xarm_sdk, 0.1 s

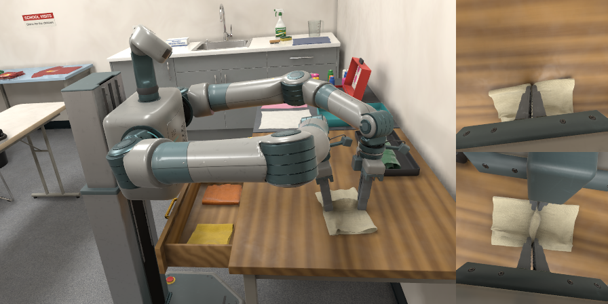R 583 -63 843, 17 2 -99, 6 -100 0, 5. L 681 -56 841, -9 0 -100, 7 -100 0, 4. Base. Camera 471 -1057 1497, -16 89 -42, 99 14 -9
right.set_servo_cartesian([582.9, -62.9, 843.0, -179.7, -9.9, 3.4])
right.set_gripper_position(36)
left.set_servo_cartesian([681.4, -56.1, 841.5, -179.8, 5.1, 4.1])
left.set_gripper_position(24)
base.move(0.0, 0.0, 0.0)

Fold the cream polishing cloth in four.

right.set_servo_cartesian([581.8, -62.6, 859.0, -179.7, -9.9, 2.4])
right.set_gripper_position(15)
left.set_servo_cartesian([681.1, -56.7, 858.5, -179.8, 5.2, 3.1])
left.set_gripper_position(15)
base.move(-0.1, 0.0, 0.0)
